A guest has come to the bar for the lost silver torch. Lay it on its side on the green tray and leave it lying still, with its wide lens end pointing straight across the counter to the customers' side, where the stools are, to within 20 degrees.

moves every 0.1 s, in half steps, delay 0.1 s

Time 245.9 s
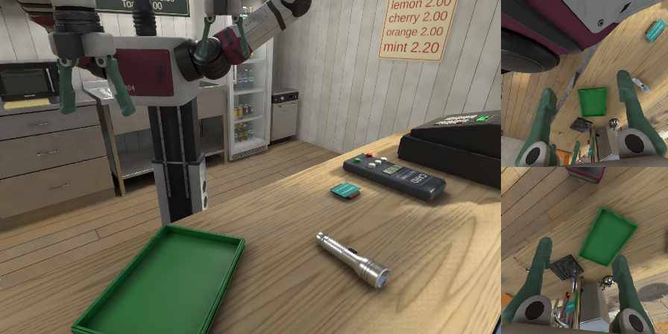C525 R432535378500600500599500490100e398490426 L484514453500600500600500490100e533478482

hold
R500506500 L500506500
R500520500e500518500 L500520500e501520498
R500536500e500536500 L500534500e499534502
R500544500e500542500 L500542500e500544500
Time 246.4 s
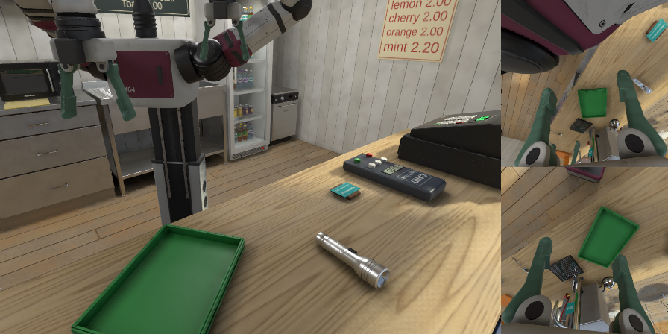C525 R432538378500600500599500490100e398492426 L484518454500600500600500490100e533480481

R500544500e500540500 L500544500e501544498
R499536502e500540500 L500538500e498538505
R499522502e498530499 L500522500e495524506
L499506502
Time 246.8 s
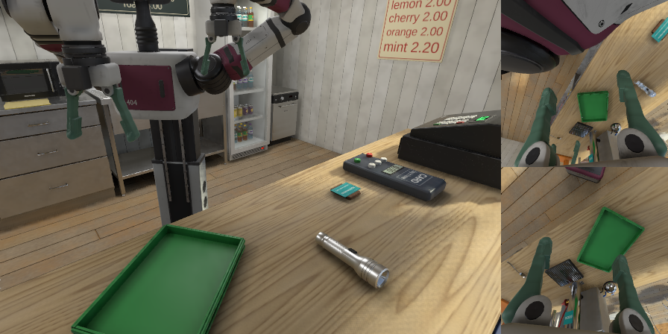C525 R432547378500600500599500490100e398502426 L484527453500600500599500490100e533490481

hold
hold
hold
hold
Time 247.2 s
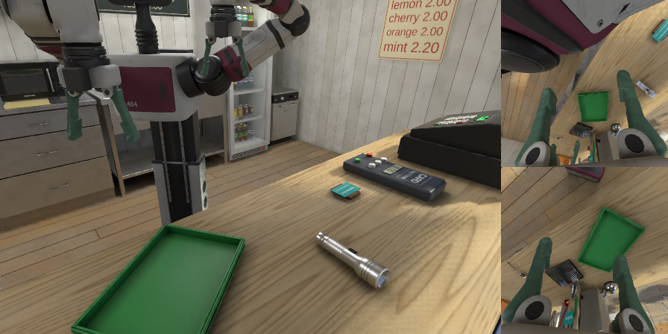C525 R432547378500600500599500490100e398503426 L484527454500600500600500490100e533491482

R500500500 L512508483500486500466
L526516466503470499500
L543524449505456498500
L553532436506442496500
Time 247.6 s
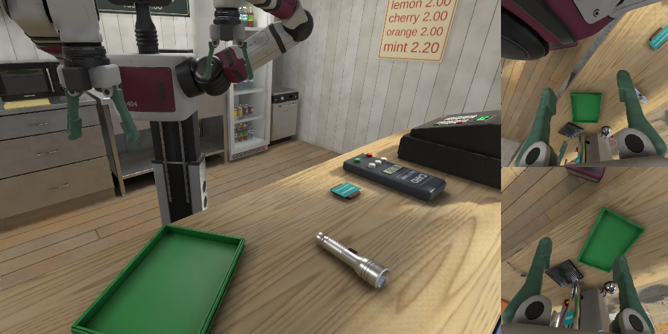C525 R432547378500600500599500490100e398503426 L488529449500600501600500506100e535495477

L557536432507436494500
L556534433505436494500
L553532436503436497500e508534482
L550532439501436498500e506524492
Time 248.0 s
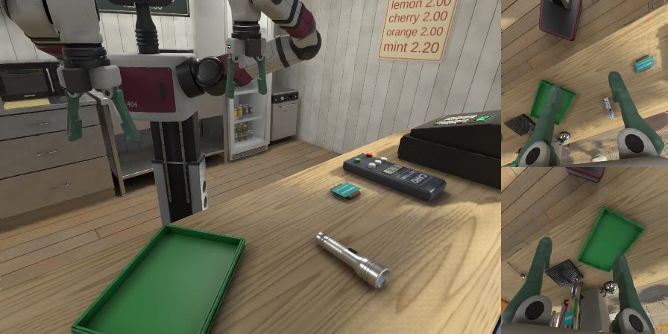C525 R432547378500600500599500490100e398503426 L501538432499600508583496556068e540508466

L548534438497436501500e500498509
L548536438497436503500e498490514
L550534439494436504500e506522496
L547532440493436506500e510552478
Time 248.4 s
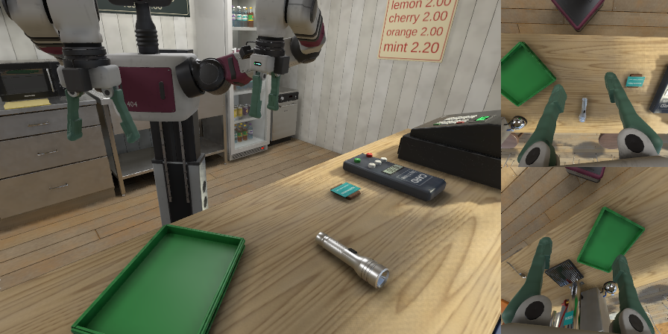C525 R432547378500600500599500490100e398503426 L511544420494600506551498586066e540508467

L544534441493436506500
L542536440494436504500
L542536442494436504500
L541534444496436505500
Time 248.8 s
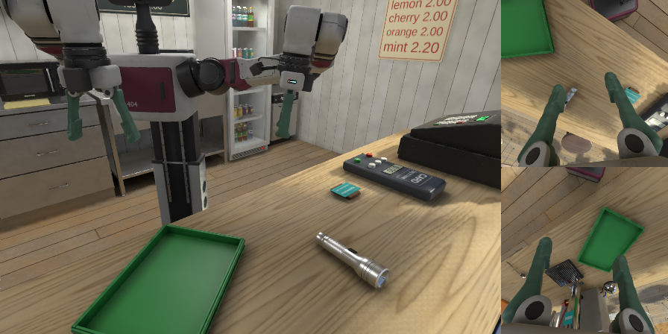C525 R432547378500600500599500490100e398503426 L521552407488599498505503600066e542520462

L539534447498436504500
L538534449498434504500
L538536449498434504500
L537536451501436503500
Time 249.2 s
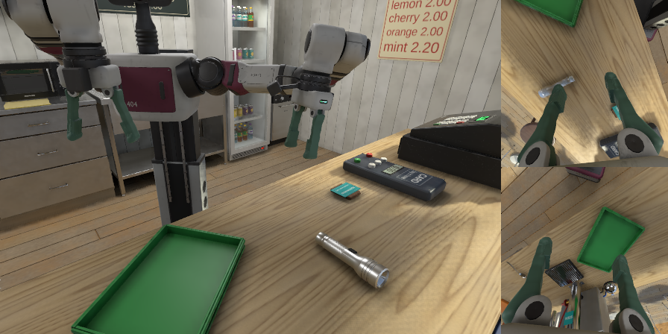C525 R432547378500600500599500490100e398503426 L530561396486599491456502590066e540530456

L537536453501436503500
L536536455499436502500
L535536457497436501500
L534536458496436500500
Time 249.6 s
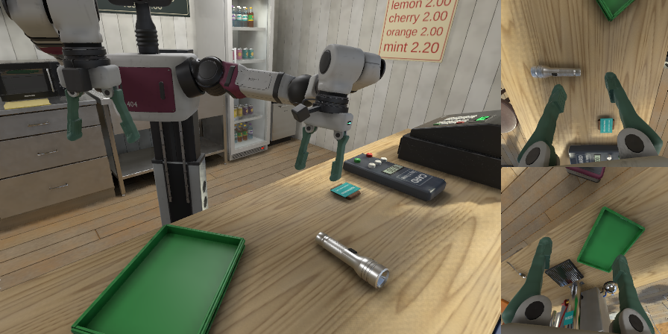C525 R432547378500600500599500490100e398503426 L538569386489598486419499559066e538536449

L533538460496434500500
L531538461494434499500
L530536463495436498500
L529536465495436498500
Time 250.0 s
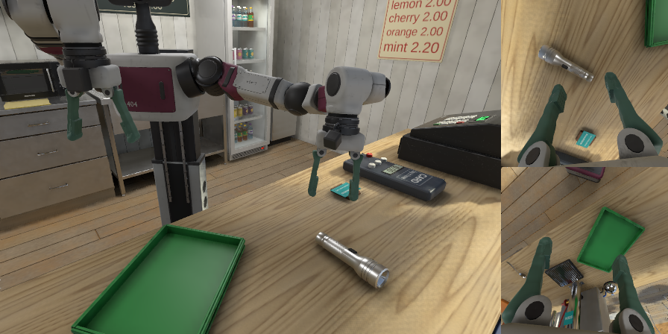C525 R432547378500600500599500490100e398503426 L545578378497598480401499513066e535540445

L528536467495434498500
L527536469495436498500
L523532473495444498500
L518526480495454496500
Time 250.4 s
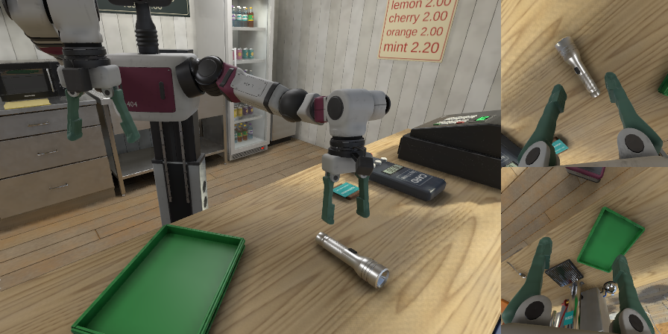C525 R432547378500600500599500490100e398503426 L551587371507597478406499466066e531544440

L514518484495466496500
L509512491496476498500
L504504495498488499500
L501500498
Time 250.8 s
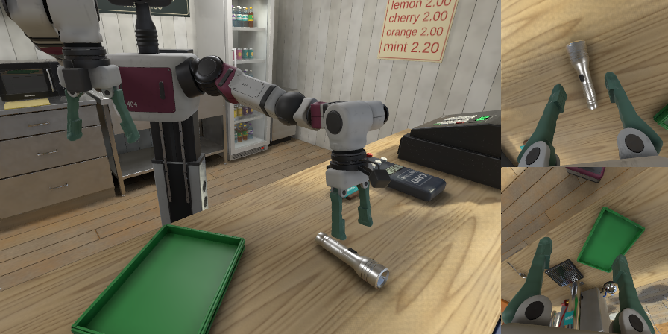C525 R432547378500600500599500490100e398503426 L553591368514597479417500445066e528545436

hold
hold
L503520499
L508542497
L509556495
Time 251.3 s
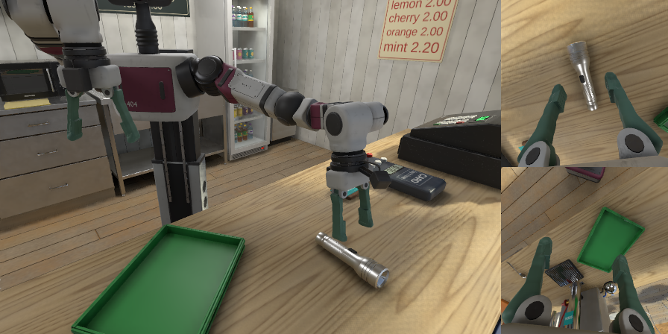C525 R432547378500600500599500490100e398504426 L554592368514597479417500444066e528546436

L508560493
L505554494
L502540495
L501526498499498497500
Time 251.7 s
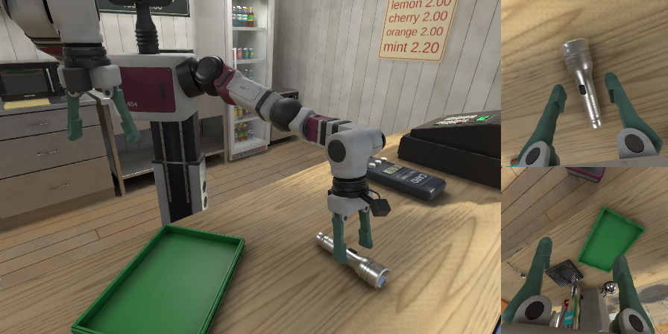C525 R432547378500600500599500490100e398504426 L556606366514597479417500445066e524549432

L501514498
L500506500
hold
L500500500
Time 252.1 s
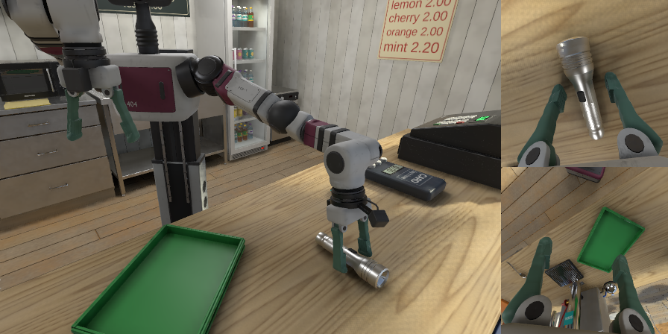C525 R432547378500600500599500490100e398504426 L556609366515597479417500444066e523550432

L500500500500500500460
L500498500500500500460
L500498500500500500460
hold
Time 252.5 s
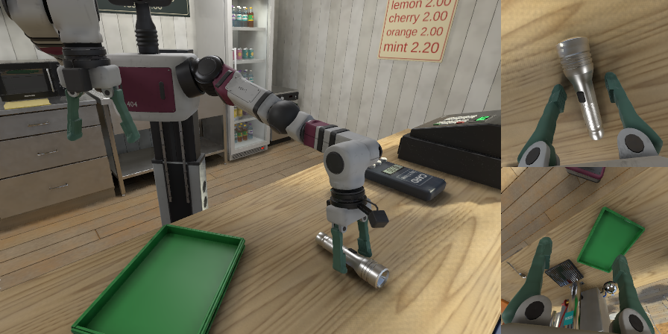C525 R432547378500600500599500490100e398504426 L556609366515597479417500444065e523550432

L499500502500500500460
L499500502500500500460
L500500500500500500460
L500500500500500500467
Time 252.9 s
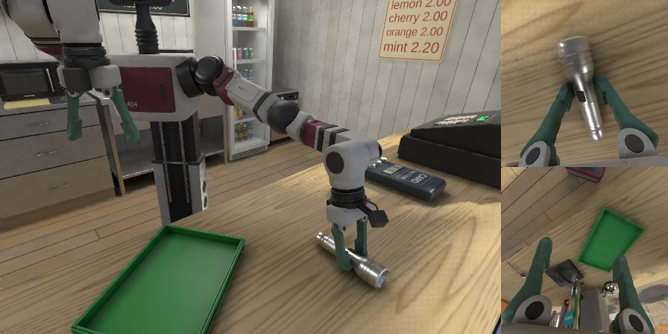C525 R432547378500600500599500490100e398504426 L556609366515597479417500444033e523550432

hold
hold
hold
hold
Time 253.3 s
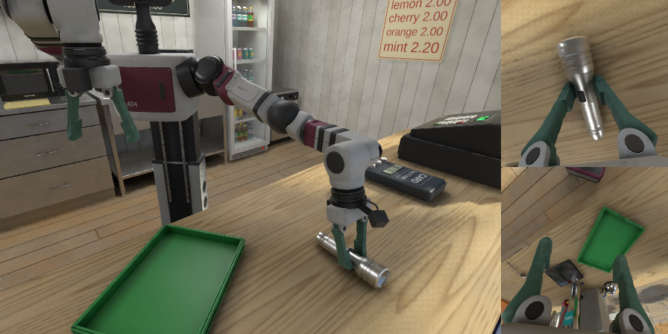C525 R432547378500600500599500490100e398504426 L556609366515597479417500444029e523550432

hold
hold
L493482501
L484464502499500502500
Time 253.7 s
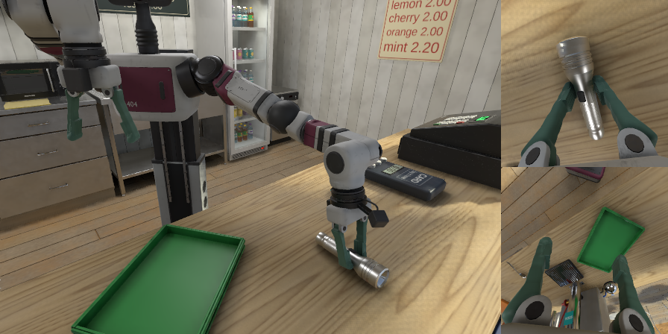C525 R432547378500600500599500490100e398504426 L555609366515597479417501444029e523550432

L463452499498500504500
L438446496496500505500
L417452493496498505500
L404460489497498507500
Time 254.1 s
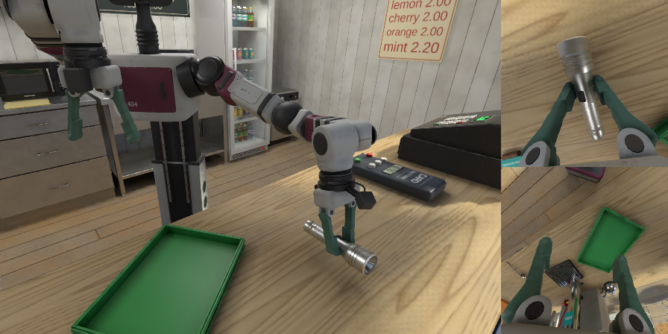C525 R433547378500600500599500490100e398504426 L546599365513596476418497444029e526551436

L396470483496498509500
L394478483496498509500
L394482483497500507500
L392484482497500507500
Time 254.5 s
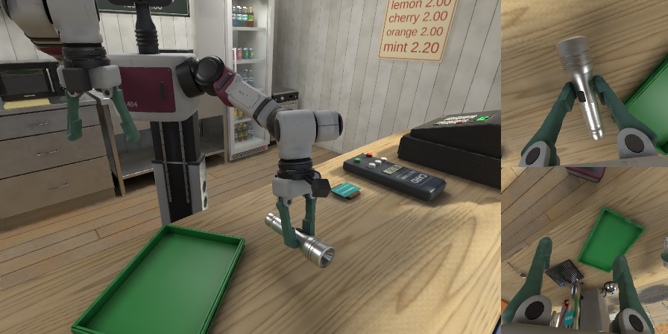C525 R432547378500600500599500490100e398504426 L523593362509596474419491442029e523555435

L392488482494498508500
L393492480494498508500
L393498480497498507500
L393500480495498506500
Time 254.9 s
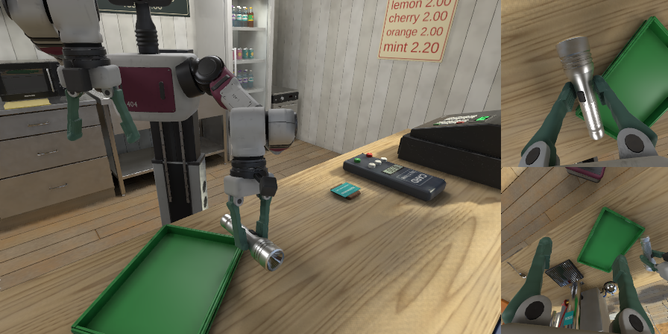C525 R432547378500600500599500490100e398504426 L499591357504595470420485442029e514560428

L394504483494500508500
L396506482494500508500
L411510484494498508500
L426514489495498506500
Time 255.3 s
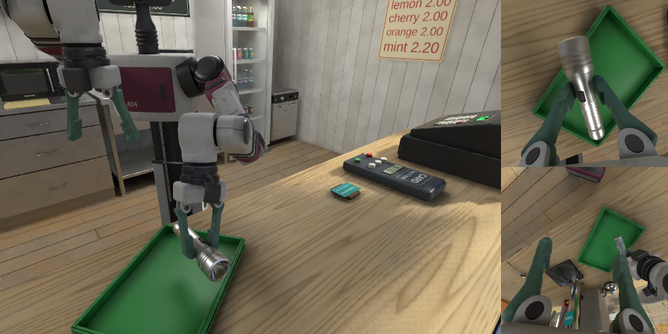C525 R432547378500600500599500490100e398504426 L476593353499594467422478442029e499565422

L450516493495500506500
L471516496
L489510500499500502500
hold
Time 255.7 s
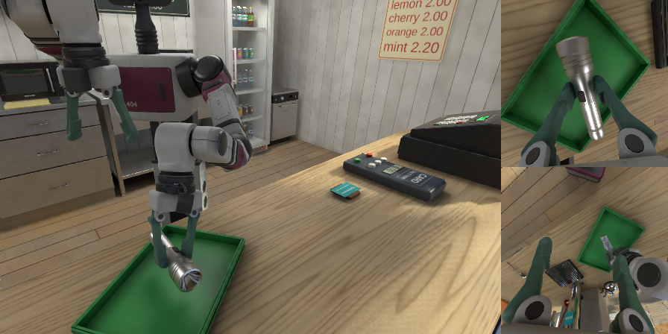C525 R432547378500600500599500490100e398504426 L466597351496593464423474442029e492569421

hold
hold
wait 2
L500516500500498500500
L499534497
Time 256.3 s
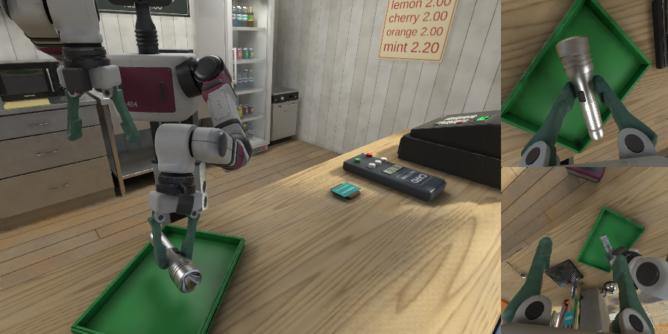C525 R432547378500600500599500490100e398504426 L466597351496593464423474442029e491569422

L498540499
L500534500
L499524502
L499514502
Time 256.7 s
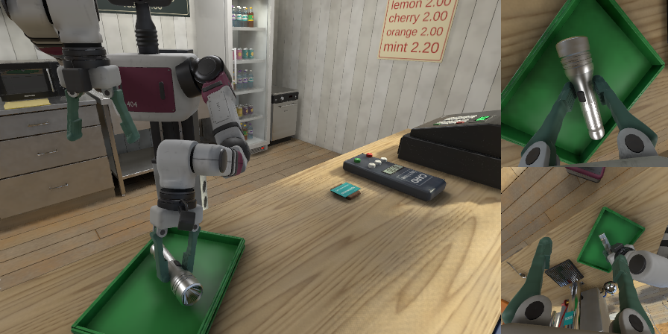C525 R432547378500600500599500490100e398504426 L466605351496593465424474441029e490572424

L499508502
L500504500
hold
hold
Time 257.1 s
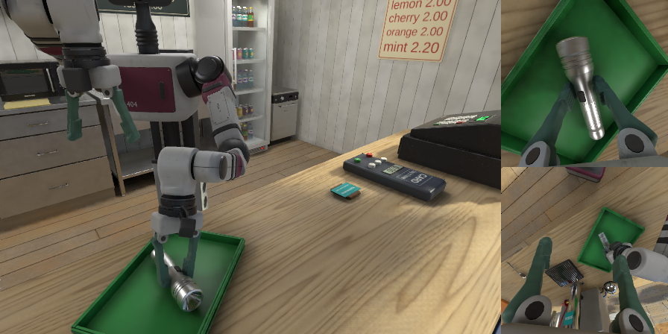C525 R432547378500600500599500490100e398504426 L466608351496593464423474441029e490573424

hold
L502500501500500500517
hold
L499500502
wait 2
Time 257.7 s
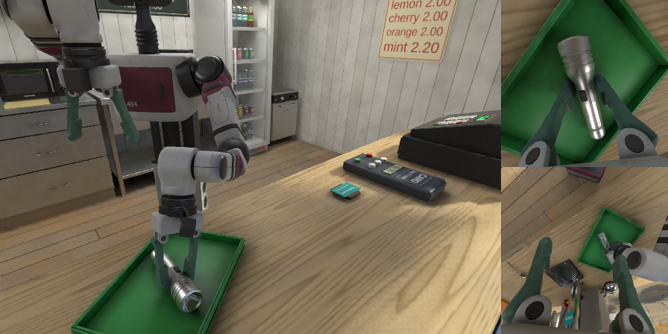C525 R432547378500600500599500490100e397504426 L466608351496593464423474441037e490573424

hold
L500500500
hold
L501490503
L503472508
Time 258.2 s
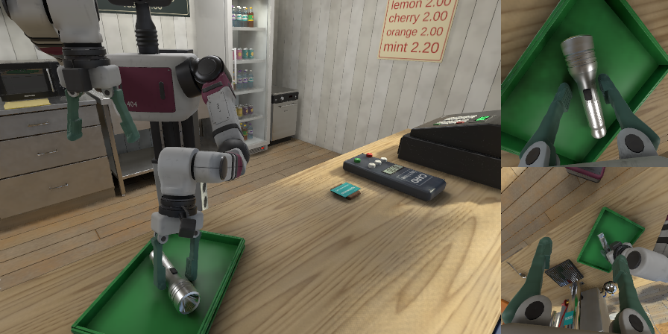C525 R432547378500600500599500490100e398504426 L466608351496593464423474441046e490573424

L507448514500500500540
L510424518500500500540
L511410514500500500540
L510406502500500500540
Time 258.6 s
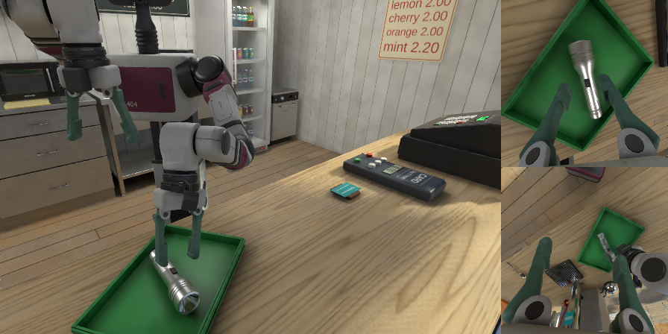C525 R432547378500600500599500490100e398504426 L468594354496593464424474441048e493570423

L507418490502500501540
L502442477502500501540
L499466478
hold
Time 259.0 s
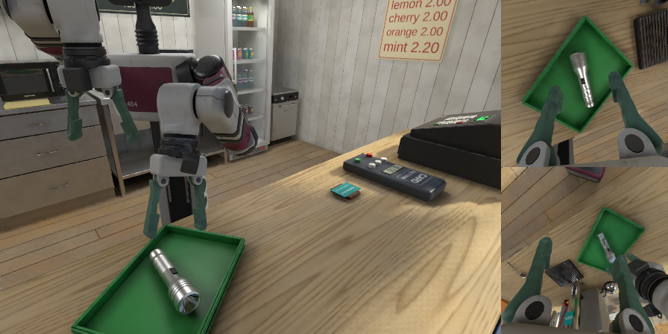C525 R432547378500600500599500490100e398504426 L469579351495593464424474441082e495560417

L501498498
hold
hold
hold
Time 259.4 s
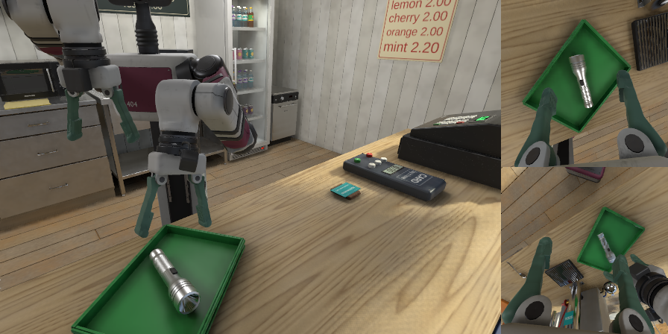C525 R432547378500600500599500490100e398504426 L469578350495593464424474441099e494558416

hold
hold
hold
hold
hold
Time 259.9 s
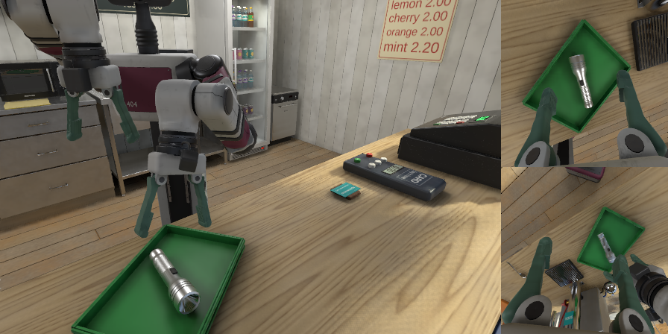C525 R432547378500600500599500490100e398504426 L469578350495593464424474441099e494558416

hold
hold
hold
hold
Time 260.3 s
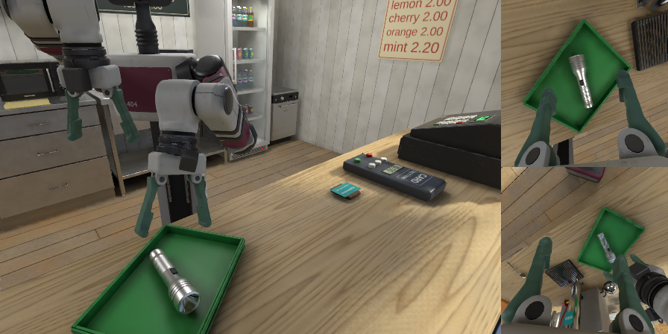C525 R432547378500600500599500490100e398504426 L469578350495593464424474441099e494558416

done
